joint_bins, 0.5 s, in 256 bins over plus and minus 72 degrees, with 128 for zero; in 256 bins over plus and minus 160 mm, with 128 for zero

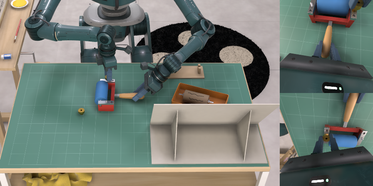R joints 80 23 -78 94 -99 98 148, 464 -62 70, 0 0 -100, 98 20 0, 22. L joints 56 29 -57 79 -89 67 -66, 541 44 19, 6 -69 -72, -98 11 -18, 25. Torso joints 344. Base. Camera 1904 -114 1344, -72 9 -69, 11 99 2

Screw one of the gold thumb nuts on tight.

128 128 128 129 128 128 128 78 128 128 128 128 128 128 128 1 128 128 128 128
